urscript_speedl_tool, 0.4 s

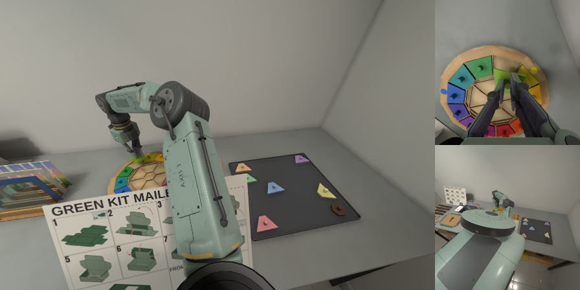R -362 468 500, 1 100 0, 42 0 91, 10. Base. Camera 1349, 0 64 77, 100 0 0

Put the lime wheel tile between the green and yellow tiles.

speedl(in_tool([0.041, -0.015, 0.019, 0.00, 0.02, 0.05]), a=5)
rq_move(255)
set_base([0.000, 0.000, 0.000])
